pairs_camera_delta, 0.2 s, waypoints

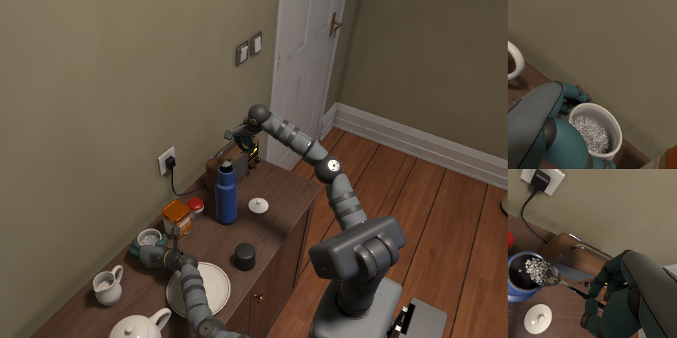R -28 -59 1333, 16 72 67, -58 -48 66, 0, tips 18 36 106, 19 52 108, 6 43 68, -10 41 60, -21 41 54. L -351 239 1332, -27 -25 93, 96 -16 23, 79, tips 16 0 124, 21 -90 125, 4 -97 125, -13 -95 122, -27 -89 109. Camera 1145, 4 -73 -68

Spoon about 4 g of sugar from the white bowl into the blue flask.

R: position x=-7 y=-6 z=-6 rotation rx=+5.3 ry=+2.7 rz=-7.0 grip=+1 thumb thumb_x=+1 thumb_y=+4 thumb_z=-2 index index_x=+1 index_y=-3 index_z=-2 middle middle_x=+0 middle_y=+0 middle_z=+0 ring ring_x=+0 ring_y=+0 ring_z=+0 little little_x=+0 little_y=+0 little_z=+0 | L: position x=+1 y=-1 z=-3 rotation rx=+0.0 ry=+0.0 rz=+0.1 grip=+8 thumb thumb_x=+0 thumb_y=+5 thumb_z=+0 index index_x=+0 index_y=-8 index_z=+0 middle middle_x=+0 middle_y=-5 middle_z=+0 ring ring_x=+0 ring_y=-6 ring_z=+0 little little_x=+0 little_y=-6 little_z=-2
